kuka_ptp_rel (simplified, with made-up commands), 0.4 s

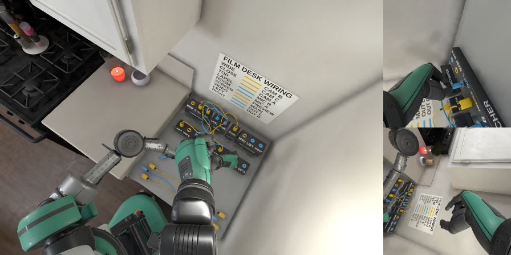R joints 112 -10 -29 68 54 -97 -43, 472 119 598, 74 2 -67, -3 100 0, 16, tips 15 25 124, 15 68 125, 7 44 74, -10 40 66, -21 39 59. L joints 100 24 -121 76 31 -33 28, 704 113 77, 61 43 -66, -58 82 0, 0, tips 14 -39 125, 16 -54 126, 6 -44 67, -10 -40 59, -21 -40 54. Torso joints 289. Base. Camera 351 68 1028, 25 26 -93, 85 -52 8

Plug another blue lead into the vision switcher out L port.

R: PTP_REL {A1 0.06, A2 -0.10, A3 -0.05, A4 -0.46, A5 -0.03, A6 0.21, A7 -0.22}
R: GRIP(15.9)
L: PTP_REL {A1 -1.48, A2 0.19, A3 0.35, A4 -0.54, A5 -1.83, A6 0.31, A7 0.88}
L: SET_middle({middle_x 0.0, middle_y -1.1, middle_z -2.2})
L: SET_little({little_x -0.4, little_y -1.2, little_z -1.1})
